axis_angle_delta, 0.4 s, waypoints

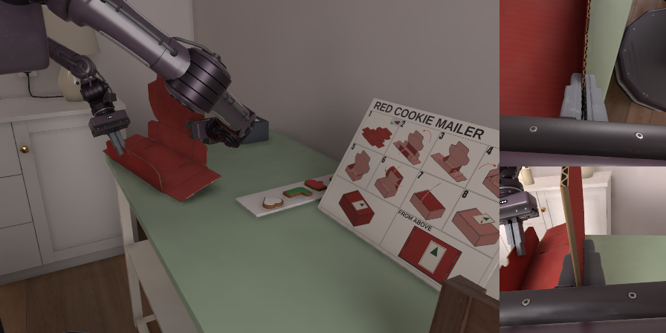R 544 -50 148, 20 97 -11, 98 -21 -2, 2. L 423 132 59, -4 -58 -82, -97 21 -10, 3. Base. Camera -273 -909 475, 73 57 -37, 62 -79 0

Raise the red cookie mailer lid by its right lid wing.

right position: 1.1 0.9 -4.0; rotation: -0.20 -0.43 0.88 3.3; gripper: 0.0
left position: -2.6 0.4 -0.8; rotation: -0.21 -0.95 0.23 14.4; gripper: 0.0
base: 0.0 0.0 0.0
